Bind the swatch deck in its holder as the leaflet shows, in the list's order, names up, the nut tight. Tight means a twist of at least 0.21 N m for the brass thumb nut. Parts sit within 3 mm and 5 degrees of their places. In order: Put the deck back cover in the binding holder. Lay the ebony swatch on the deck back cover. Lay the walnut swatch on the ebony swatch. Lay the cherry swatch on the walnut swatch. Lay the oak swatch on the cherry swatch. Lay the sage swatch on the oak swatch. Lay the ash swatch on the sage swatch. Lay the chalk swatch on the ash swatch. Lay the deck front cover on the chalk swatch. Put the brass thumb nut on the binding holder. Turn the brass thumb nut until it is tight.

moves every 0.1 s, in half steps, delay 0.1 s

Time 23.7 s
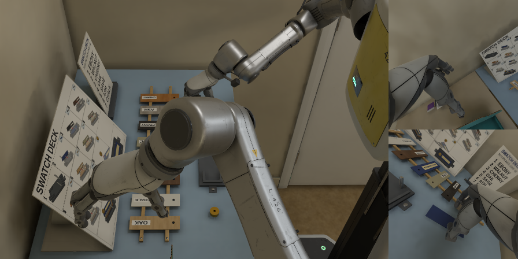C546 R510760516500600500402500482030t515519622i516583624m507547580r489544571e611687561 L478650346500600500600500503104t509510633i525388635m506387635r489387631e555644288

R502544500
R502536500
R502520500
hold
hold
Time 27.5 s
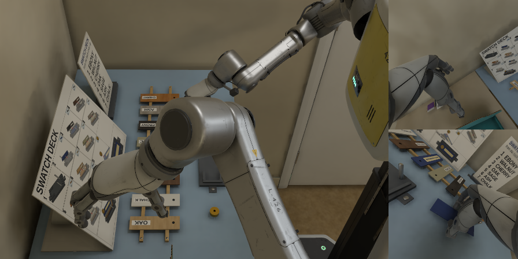C546 R510766516500600500402500483020t516526622i517576624m507548570r489545562e612691558 L478650346500600500600500503104t509510633i525388635m506387635r489387631e555644288

R502480500
R502488500
R500494500
hold
hold
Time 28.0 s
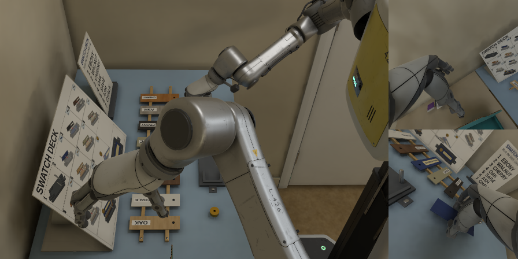C546 R510763516500600500402500483020t516526622i517576624m507548570r489545562e612689559 L478650346500600500600500503104t509510633i525388635m506387635r489387631e555644288

R502488500
R504476499
R504468499
R502464500502498502500
R503464493504486501500
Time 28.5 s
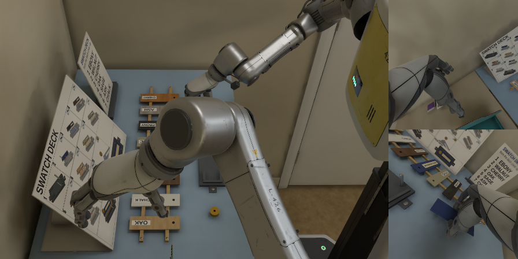C546 R511758517500600500402500482020t516526622i517576624m507548570r489545562e612686561 L478650346500600500600500503104t509510633i525388635m506387635r489387631e555644288

R504468489506474499500
R504474487506466499500
R506478485506464501500
R507480483508464501500
R509484480508462499500
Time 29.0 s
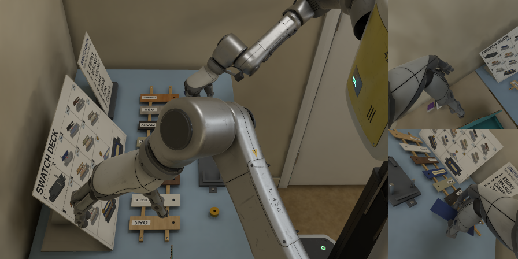C546 R511751514499600506409501458020t516526622i517576624m507548570r489545562e605675569 L478650346500600500600500503104t509510633i525388635m506387635r489387631e555644288

R509486480506462499500
R507488481506464501500
R508490478506464501500
R510492476508464499500
R508494476508464499500
